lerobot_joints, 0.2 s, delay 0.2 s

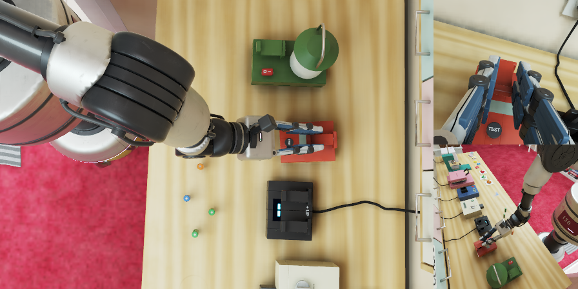R joints 22 75 103 154 67 1, 635 -136 98, 93 6 -37, 7 -100 0, 24. Torso joints 160. Camera 446 -234 968, -1 9 -100, 100 4 0
{"j1.pos": 22.4, "j2.pos": 75.2, "j3.pos": 103.4, "j4.pos": 153.6, "j5.pos": 67.2, "j6.pos": 0.5, "grip.pos": 20, "t1.pos": 159.5}

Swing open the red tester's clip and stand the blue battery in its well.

{"j1.pos": 22.3, "j2.pos": 77.2, "j3.pos": 101.4, "j4.pos": 153.7, "j5.pos": 75.8, "j6.pos": 0.5, "grip.pos": 19, "t1.pos": 159.6}
